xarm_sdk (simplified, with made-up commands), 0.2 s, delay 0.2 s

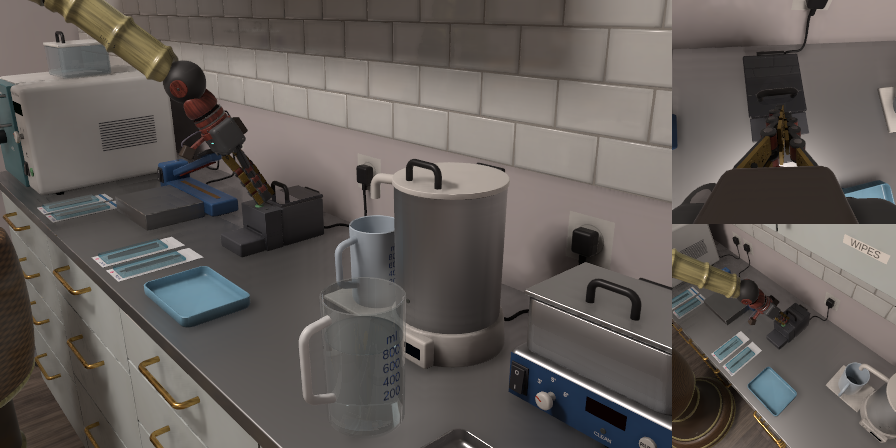R 198 -695 113, 19 -45 -87, -77 -62 15, 0. Camera -1098 -1046 519, 93 14 -34, 14 -99 -4
arm.set_servo_cartesian([198.2, -694.6, 112.8, 170.1, -27.7, -46.6])
arm.set_gripper_position(0)

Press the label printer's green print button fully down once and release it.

arm.set_servo_cartesian([197.7, -694.0, 110.0, 170.1, -27.7, -46.7])
